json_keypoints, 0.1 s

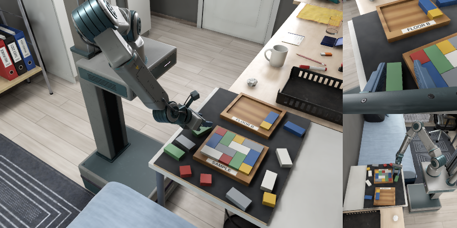R 459 -48 96, 28 75 -61, 94 -35 0, 49. Base. Camera 797 -791 852, -41 62 -67, 84 55 0
{"arm": {"points": [426.4, -137.3, 168.3, 427.0, -35.8, 95.5, 491.9, -59.7, 95.6]}, "base": [0.0, 0.0, 0.000]}

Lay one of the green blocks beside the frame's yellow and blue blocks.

{"arm": {"points": [406.2, -152.8, 157.5, 408.3, -52.2, 83.5, 472.8, -77.2, 83.7]}}
